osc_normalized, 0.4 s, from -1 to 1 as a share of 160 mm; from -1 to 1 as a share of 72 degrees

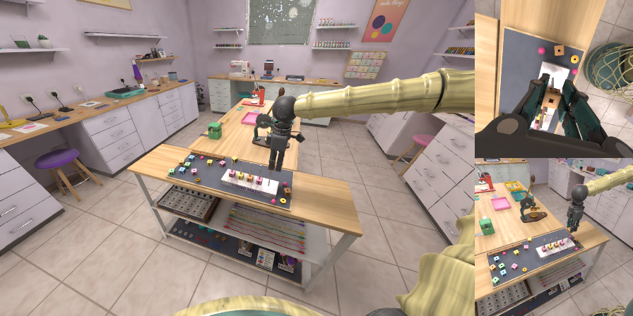R 609 -282 172, 0 0 -100, -84 54 0, 27. Base. Head -12 36. Camera 136 -18 578, 79 -17 -59, -21 -98 0

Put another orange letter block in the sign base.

[0.000, 0.000, -0.326, 0.000, 0.000, 0.000, 0.99, 0.000, 0.000, 0.000, 0.000, 0.000]
